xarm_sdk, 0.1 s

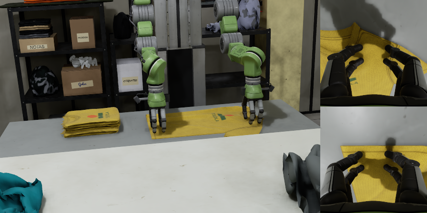R 525 -202 25, 0 0 -100, -100 0 0, 48, tips 18 -32 146, 18 32 147, -18 32 147, -18 -32 147. L 526 195 25, 0 0 -100, 100 0 0, 48, tips 18 32 147, 18 -32 147, -18 -32 146, -18 32 147. Base. Camera 2211 -393 628, -95 11 -29, 13 99 -5
right.set_servo_cartesian([524.9, -202.3, 24.7, 179.8, 0.0, -89.9])
right.set_gripper_position(322)
right.move_thumb(18.4, -31.6, 146.4)
right.move_index(18.4, 32.2, 146.5)
right.move_middle(-18.4, 32.1, 146.7)
right.move_ring(-18.4, -31.8, 146.6)
left.set_servo_cartesian([525.8, 195.2, 24.6, -180.0, 0.1, 89.9])
left.set_gripper_position(325)
left.move_thumb(18.2, 32.3, 146.5)
left.move_index(18.4, -32.0, 146.5)
left.move_middle(-18.4, -31.9, 146.4)
left.move_ring(-18.4, 32.2, 146.7)
base.move(0.0, 0.0, 0.0)

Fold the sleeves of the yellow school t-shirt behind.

right.set_servo_cartesian([525.1, -203.1, 22.9, 179.8, 0.0, -89.9])
right.set_gripper_position(320)
right.move_thumb(18.4, -31.5, 146.4)
right.move_index(18.4, 32.8, 146.6)
right.move_middle(-18.4, 32.7, 146.8)
right.move_ring(-18.4, -32.0, 146.5)
left.set_servo_cartesian([526.0, 195.8, 22.8, -180.0, 0.1, 89.9])
left.set_gripper_position(323)
left.move_thumb(18.2, 32.3, 146.7)
left.move_index(18.4, -32.6, 146.8)
left.move_middle(-18.4, -31.7, 146.3)
left.move_ring(-18.4, 32.5, 146.9)
